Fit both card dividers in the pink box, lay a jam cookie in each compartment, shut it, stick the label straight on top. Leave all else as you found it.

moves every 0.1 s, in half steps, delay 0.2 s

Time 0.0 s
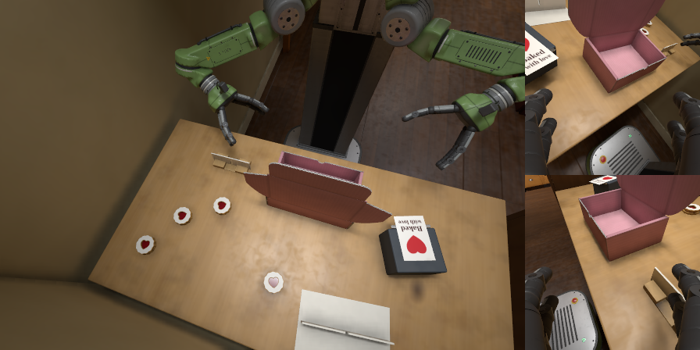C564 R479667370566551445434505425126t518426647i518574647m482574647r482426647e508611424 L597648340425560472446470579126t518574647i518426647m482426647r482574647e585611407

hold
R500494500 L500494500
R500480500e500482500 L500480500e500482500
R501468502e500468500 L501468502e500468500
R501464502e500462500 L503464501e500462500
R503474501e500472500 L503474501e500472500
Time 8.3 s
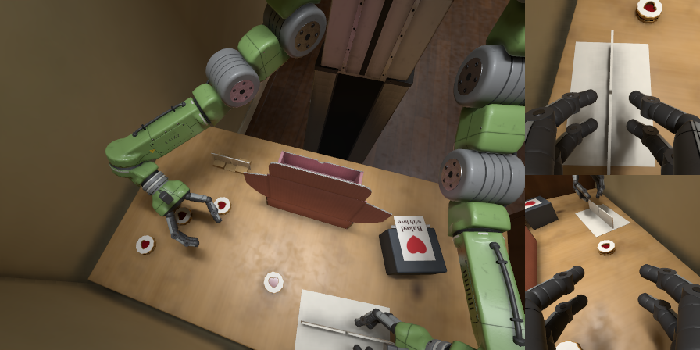C564 R455660287566551445434505425060t518462647i518538647m482538647r482462647e478607359 L548673228448585510518500598030t518523646i518477647m482477647r482523647e593614298

L472548505t500495500i500506500m500506500r500495500
L477540506498498501500t500495500i500506500m500506500r500495500
L485524505t500495500i500506500m500506500r500495500
Lt500495500i500506500m500506500r500495500
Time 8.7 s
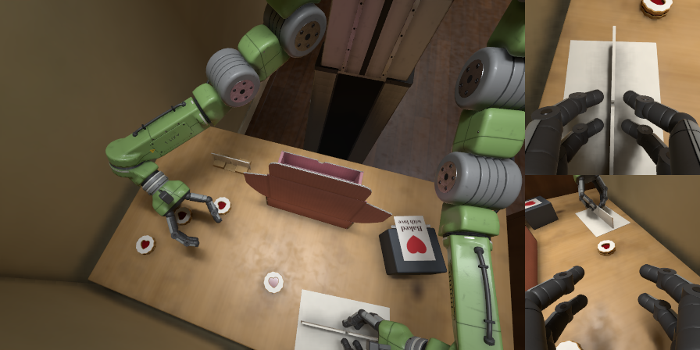C564 R455660287566551445434505425060t518462647i518538647m482538647r482462647e478607359 L543683229448585510519500598017t518517647i518484647m482484647r482517647e590614297

Lt500495500i500506500m500506500r500495500
L501498502t500495500i500506500m500506500r500495500
Lt500495500i500506500m500506500r500495500
Lt500495500r500495500
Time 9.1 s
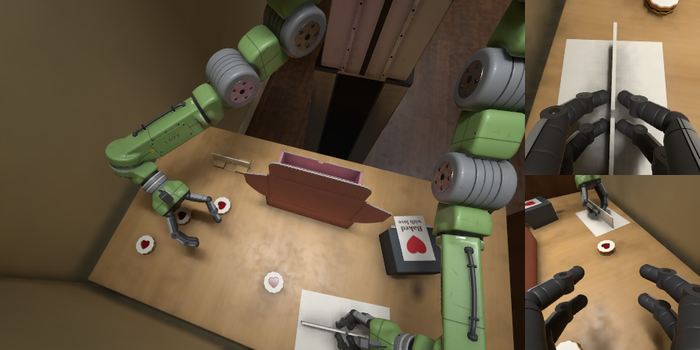C564 R455660287566551445434505425060t518462647i518538647m482538647r482462647e478607359 L541685229448585509518500598004t518511647i518491647m482491647r482512647e590615297

Lt500497499i500505498m500505498r500496499
Lt500492496i500512494m500512494r500489495
Lt500488493i500519489m500519489r500482490
Lt500486492i500521488m500521488r500480489
Lt500487493i500520489m500520489r500481490
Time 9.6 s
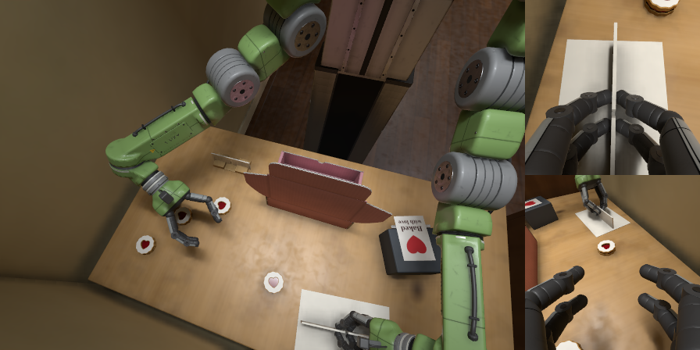C564 R455660287566551445434505425060t518462647i518538647m482538647r482462647e478607359 L541685229448585509518500598000t518509647i518493647m482493647r482509647e590615297

Li500519490
Lm500519490
L503496503
hold
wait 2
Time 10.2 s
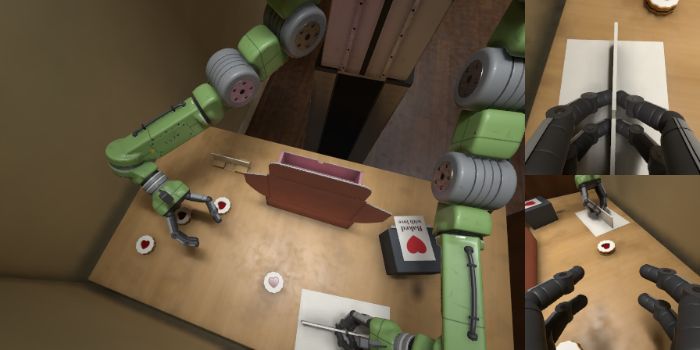C564 R455660287566551445434505425060t518462647i518538647m482538647r482462647e478607359 L541685229448585509518500598000t518509646i518494647m482494647r482508646e590615298

R500498500501500502500 L504474501
R499498498503500503500 L513448500500502500500e506500504
L537428498500506500500e515496501
L564424497501510502500e523492494
L586422492501512502500
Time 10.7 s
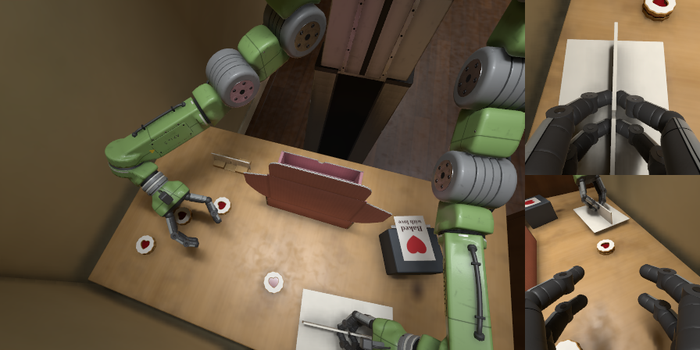C564 R455660286565552446434505425060t518462647i518538647m482538647r482462647e478607359 L543678229448585509519501598000t518509646i518494647m482494647r482508646e591615299

L594426491502514499500
L597426493502514499500
L597426493502514499500
L597426493500514500500
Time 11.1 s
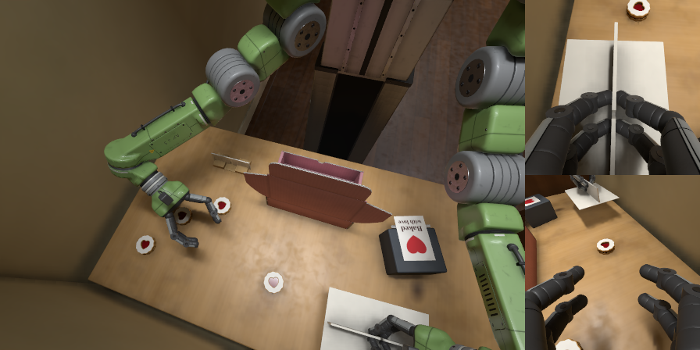C564 R455660286565553446434505425060t518462647i518538647m482538647r482462647e478607359 L560663228449585514527501596000t518509646i518494647m482494647r482508646e598611296

L592428492500514500500
L575444496502512499500
L554460497502508499500
L529478499
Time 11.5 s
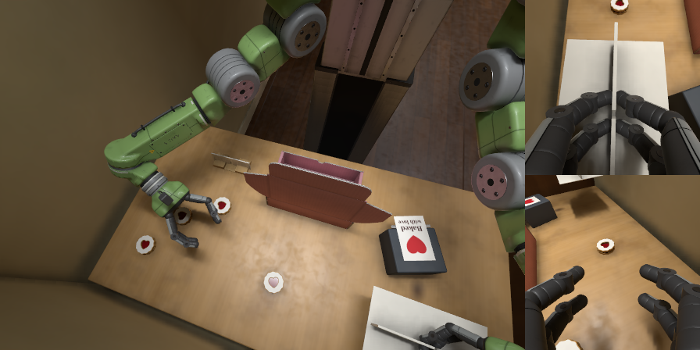C564 R455660286565553446434505425060t518462647i518538647m482538647r482462647e478607359 L578649226450585518535501594000t518509646i518494647m482494647r482508646e605602292

L511490501
hold
hold
hold
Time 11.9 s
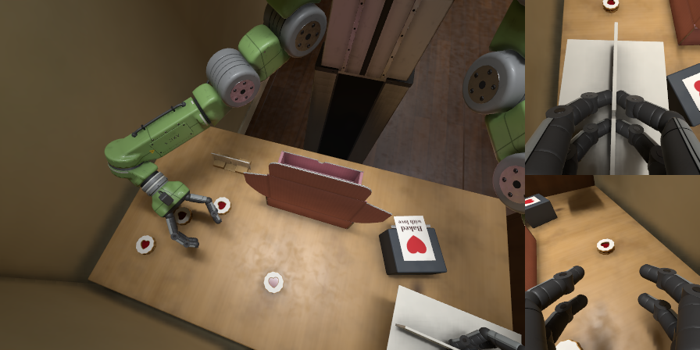C564 R455660286565553446434505425060t518462647i518538647m482538647r482462647e478607359 L583645226450585520537500593000t518509646i518494647m482494647r482508646e606599290

hold
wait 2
B498499502
B491494508
L499498504 B481487518
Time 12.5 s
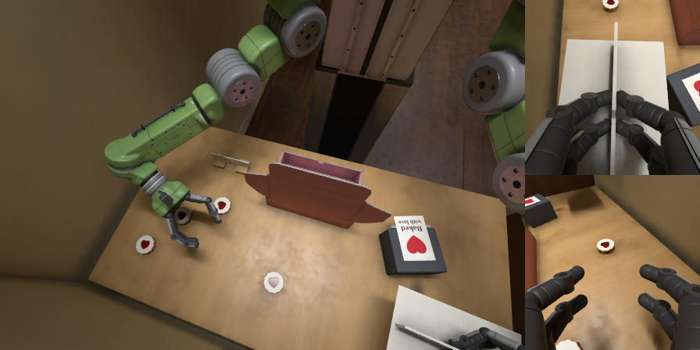C564 R455660286565553446434505425060t518462647i518538647m482538647r482462647e478607359 L583645226451585520537500593000t518509646i518494647m482494647r482508646e606599290

B470479528
B461472536
B453466543
B448462548
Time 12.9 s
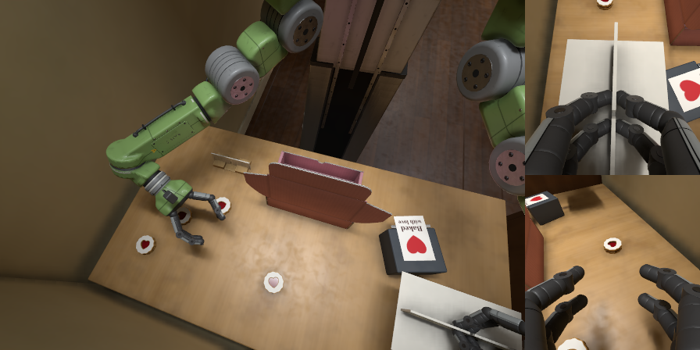C564 R459660291569553451439505421060t518462647i518538647m482538647r482462647e476607366 L590646240449585516531500595000t518508646i518494647m482494647r482508646e608599307

B445460551
B445460552
B445460552
B448462549
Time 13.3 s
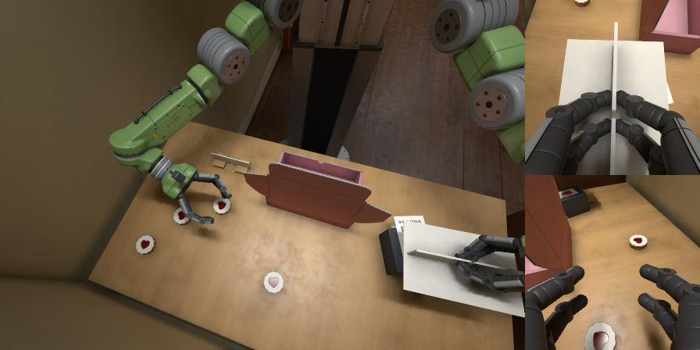C564 R462660304575553460451505413060t518462647i518538647m482538647r482462647e469607379 L600645272448585509517500599000t518509646i518494647m482494647r482508646e609599340

B453465544
B460471538
B468477530
B477485521
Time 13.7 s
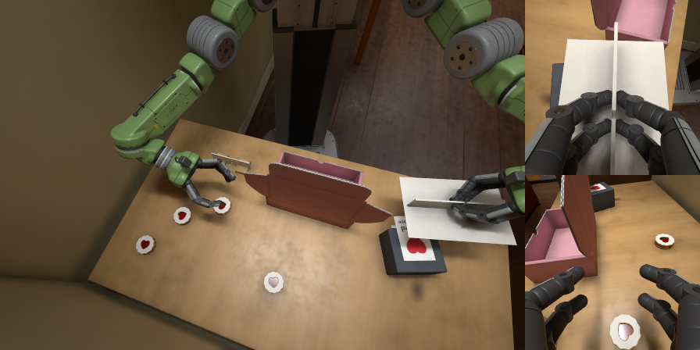C564 R465660315580552470462505407060t518462647i518538647m482538647r482462647e462607391 L605645302447585502504501600000t518508646i518494647m482494647r482508646e606599369

B488492511
hold
hold
hold
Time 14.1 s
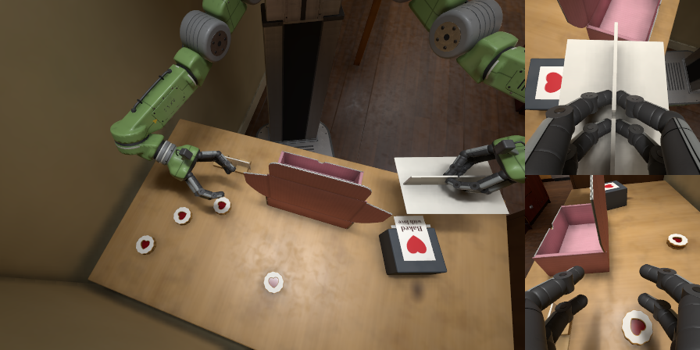C564 R465660319581552474466505406060t518462647i518538647m482538647r482462647e459607394 L606645311447585500500501600000t518508646i518494647m482494647r482508646e604599378

hold
hold
hold
hold
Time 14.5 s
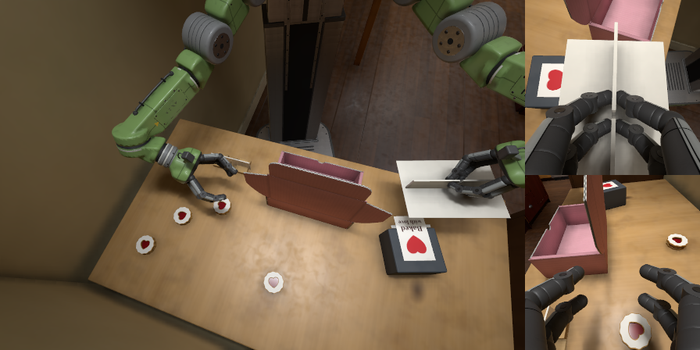C564 R466660318581553474466505406060t518462647i518538647m482538647r482462647e460607394 L607646309447585500500500600000t518508646i518494647m482494647r482508646e604599378

hold
hold
R502500506504498507500t500504500i500497500m500497500r500503500 L481504506500502500500
R502500512509498514500t500509500i500491500m500491500r500509500e504500501 L458508514500506500500e475504515
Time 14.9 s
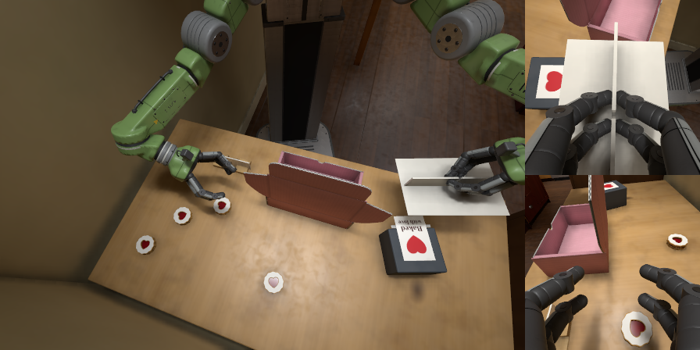C564 R465660318581553474466505406060t518462647i518538647m482538647r482462647e460607394 L606645310447585500500500600000t518508646i518494647m482494647r482508646e604599378

R503498520513496525500t500512500i500488500m500488500r500512500 L430512524500508500500
R505498528519494536500t500504499i500494499m500494499r500505499 L410514528500510500500
R507500533524492547500t500516496i500478494m500478494r500522494 L398518530500512500500
R508500537528488552500t500503500i500497500m500497500r500503500 L398518528501514502500
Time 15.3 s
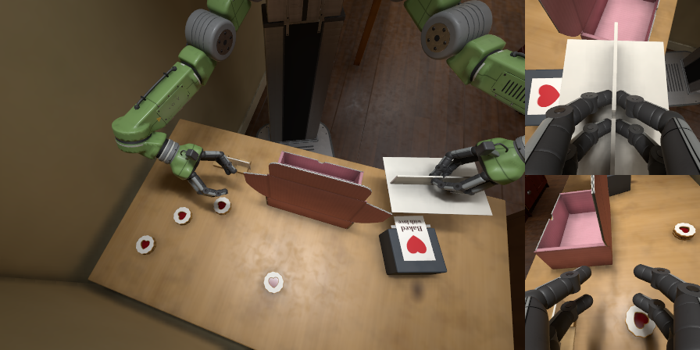C564 R466661322572567481468508406040t518472647i518528646m482528646r482471646e464606397 L594648313447585503505500600000t518508646i518494647m482494647r482508646e597602383

R508502537531486555500t500510498i500487497m500487497r500513497 L401520527501514502500
R510502535529482556500t500495502i500507503m500507503r500494503 L401520527501512502500
R506502532527480548500i500505502m500505502 L400520530500512500500e460528526
R505504532522480541500 L398518530500512500500e463526523
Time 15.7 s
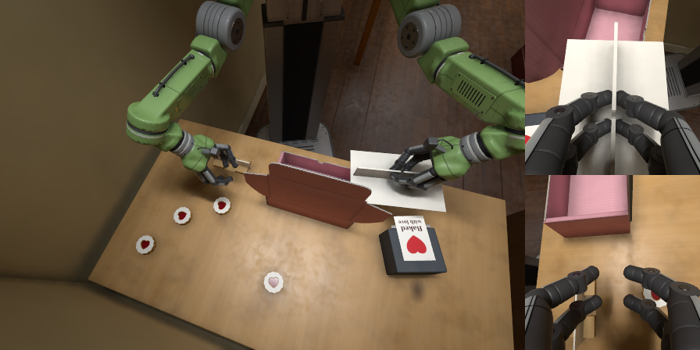C564 R466662329542591503472516405022t518480645i518518644m482518644r482482644e470603399 L573652319448585508514500599000t518508646i518494647m482494647r482508646e587606389

R505506534517482545500 L398518530501512502500e465522520
R508508542513484551500e518502509 L398518528501512502500r500480489e468518517
R511510545505494551500 L400520530501514502500
R511508545493500547500 L401518527499512503500
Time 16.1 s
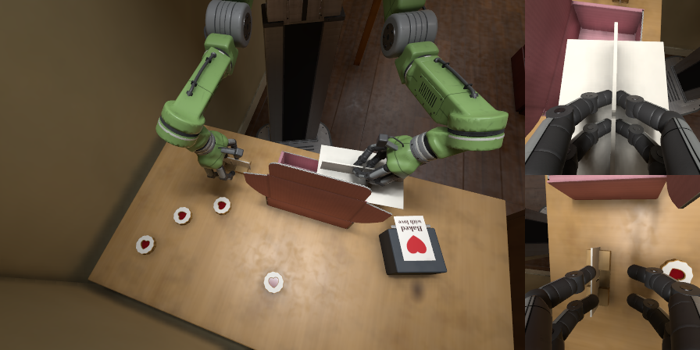C564 R466664337509598519478520405034t518475647i518525647m482525647r482475647e476603401 L552656325449585513523499597000t518508646i518494647m482494647r482508646e580611394

R510512543487506542500 L410522514499510503500
R508514537485508537500 L421524497500508500500
R507520527488506527500 L446522478500506500500
R505522515493504517500 L471516470
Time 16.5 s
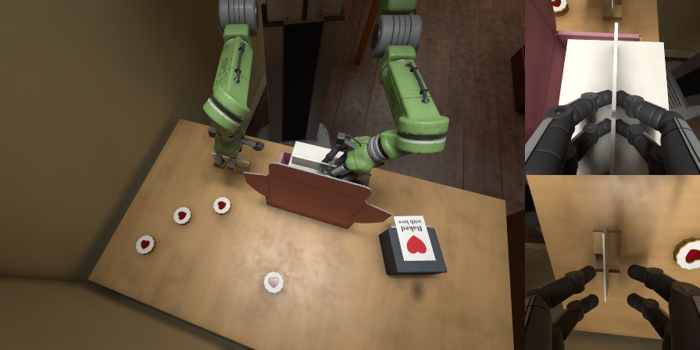C564 R468666345479597512471505404034t518475647i518525647m482525647r482475647e480606414 L534661327450585517531500595000t518508646i518494647m482494647r482508646e574613393

R503516508 L490508478
hold
hold
L501498504
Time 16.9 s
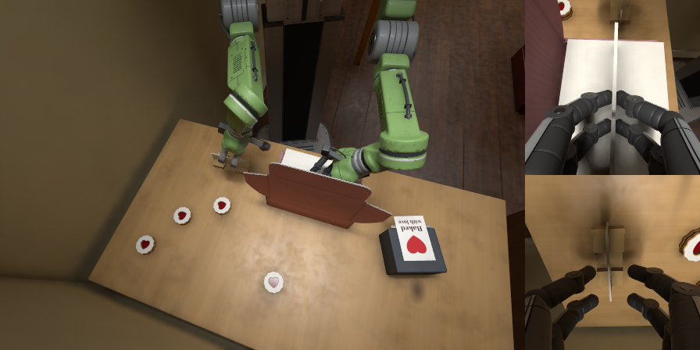C564 R468669346472596509469500405034t518475647i518525647m482525647r482475647e480608418 L529663323450585517532499595000t518508646i518494647m482494647r482508646e572613389

hold
hold
hold
L502500499
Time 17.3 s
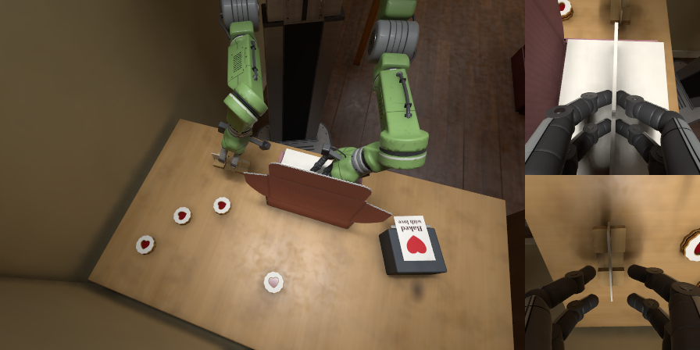C564 R468669347472596509469500405034t518475647i518525647m482525647r482475647e480607418 L529663323450585517532500595000t518508646i518494647m482494647r482508646e572613389

hold
hold
hold
R496516508t500505500i500495500m500495500r500505500 L497504499497498499500
R489534512498500501500 L494510496
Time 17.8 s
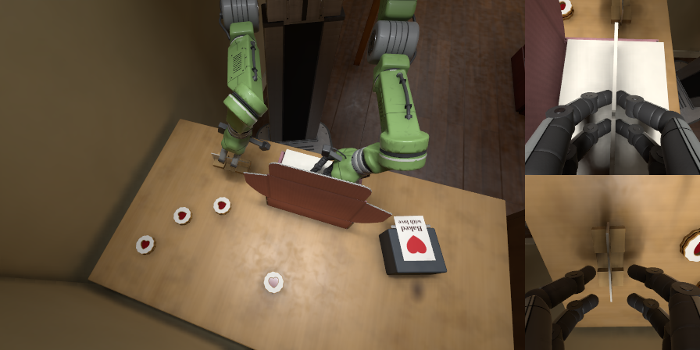C564 R468669347472596509469500405034t518475647i518525647m482525647r482475647e480607418 L530664323450585517532500595000t518508646i518494647m482494647r482508646e572613389

R486550513t500505500i500495500m500495500r500505500 L494516496499498498500
R485554511t500505500i500495500m500495500r500505500 L497520499
R486548509t500505500i500495500m500495500r500505500 L501524502
R489536506t500505500i500495500m500495500r500505500 L501528502
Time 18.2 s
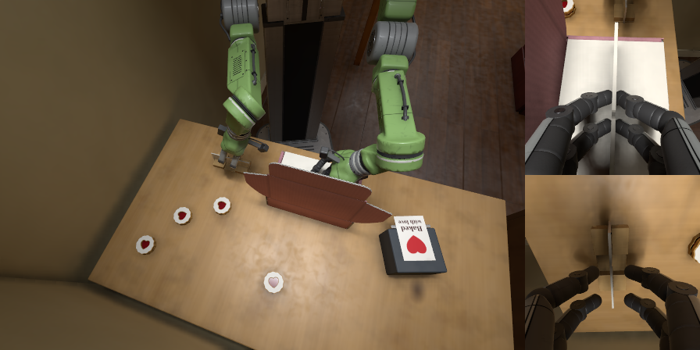C564 R466677348472596509469500405024t518480647i518520647m482520647r482480647e479611420 L529666322450585516530500595000t518508646i518494647m482494647r482508646e572614388

R495518504t500505500i500495500m500495500r500505500 L503538501
Rt500505500i500495500m500495500r500505500 L501546502
R501500502t500505500i500495500m500495500r500505500 L501548504
Rt500505500i500494500m500494500r500506500 L501546502
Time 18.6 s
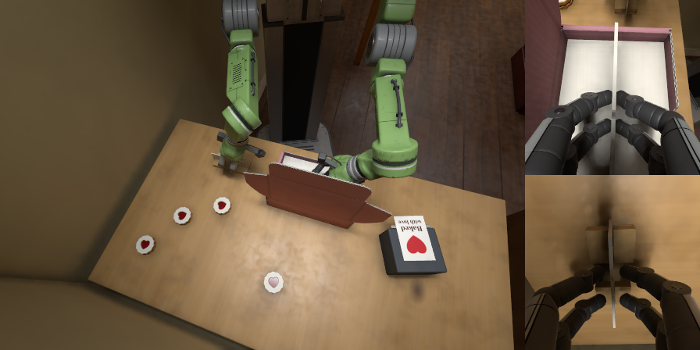C564 R464683349472596509469500405013t518486647i518514647m482514647r482486647e479612420 L529673322450585516530500595000t518508646i518494647m482494647r482508646e572615388

Rt500505500i500494500m500494500r500506500 L503538501
Rt500505500i500494500m500494500r500506500 L501526502
Rt500502499i500496498m500497498r500503498 L501518502
Rt500507497i500489495m500490495r500510495 L501512502
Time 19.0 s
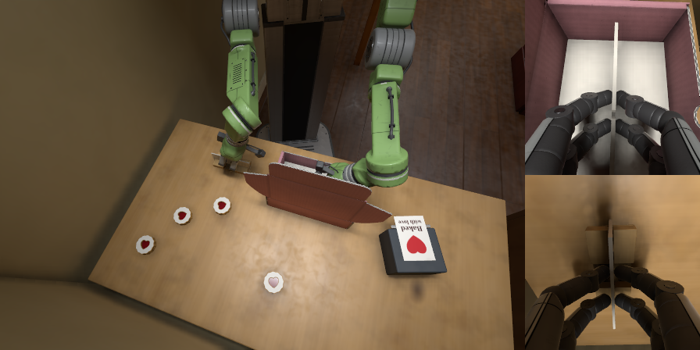C564 R464683349472596509469500405001t518492647i518509647m482509647r482491647e479612420 L529682322450585516530500595000t518508646i518494647m482494647r482508646e572617387

Rt500511493i500483490m500483490r500517490 L501508502
Rt500513493i500481490m500481490r500519490 L501502502
hold
hold
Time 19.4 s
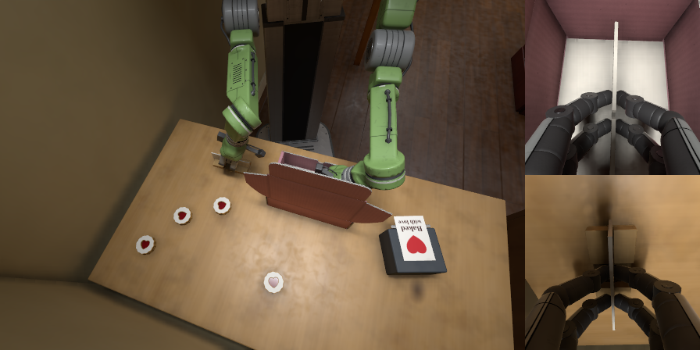C564 R464683349472596509469500405000t518493646i518507646m482507646r482493646e479612420 L529684322450585516530500595000t518509646i518494646m482494647r482508646e572617387

R501482502 Lt500490496i500514493m500514493r500485493
R501466502500498500500 Lt500497499i500505498m500505498r500495498
R503448501 Lt500501500i500499500m500499500r500501500
R508444499500492500500 Lt500501500i500499500m500499500r500501500
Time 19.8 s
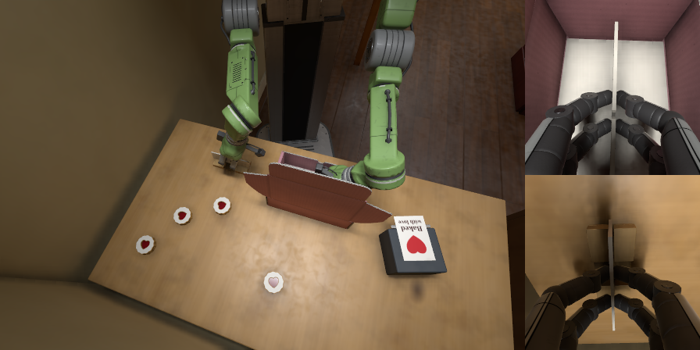C564 R464680349472596508470499405000t518493646i518507646m482507646r482493646e479611421 L529684322450585516530500595000t518509646i518494647m482494647r482509646e572617387

R523446494500478500500 Lt500502500i500498500m500498500r500501500
R540456488500462500500 L501496502t500502500i500498500m500498500r500502500
R557460483497448499500 L504476501t500504500i500496500m500496500r500504500
R569464481497438499500 L510452499t500502500m500497500
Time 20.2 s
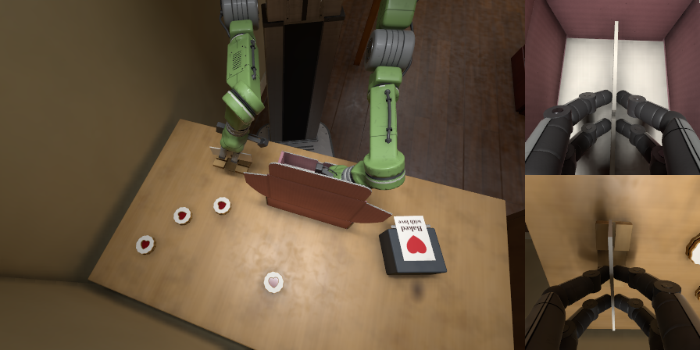C564 R468670348471596504484499401000t518493646i518507646m482507646r482493646e479608422 L529684322450585516530500595004t518511647i518491647m482491647r482511647e572617387

R581466477497434499500 L516430497i500495500m500496500r500502500
R590470472500436500500 L521418495498500501500
R594476466502444499500e509506465 L540416487494496500500
R595480463503448501500e517506456 L559420476487492500500e521490506
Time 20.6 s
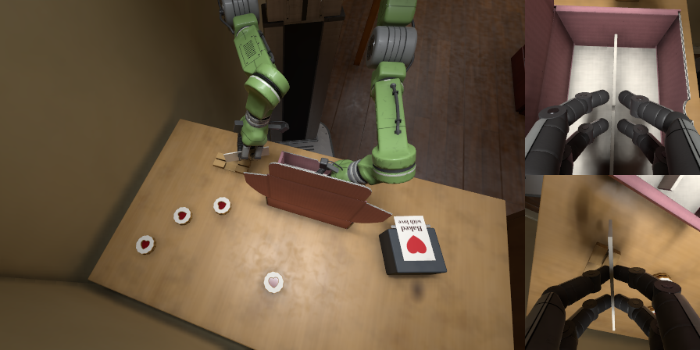C564 R484663343472596490528498404000t518493646i518507646m482507646r482493646e479608422 L532672321450586515530501595011t518514647i518487647m482487647r482514647e573615388

R595484462503452501500e522504452 L578428467483490499500e525494506
R595488462502452499500e528502452 L587430464480490498500e527492504
R596492459502448499500e516500473 L589432464478488499500e528490501
R594498460502442499500e516496478 L583436465478488499500e527492499
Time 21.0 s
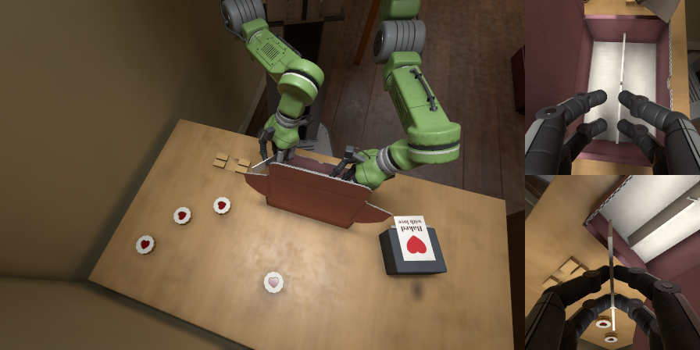C564 R503660334476596483559500420000t518493646i518507646m482507646r482493646e483609413 L546657314450587502524512596012t518513647i518486647m482487647r482514647e578613390

R588502460500440500500 L567450473482490498500
R578510461500442500500 L547464482489494498500
R561522467499450498500 L524480490
R544534474499460498500 L508492497497498499500
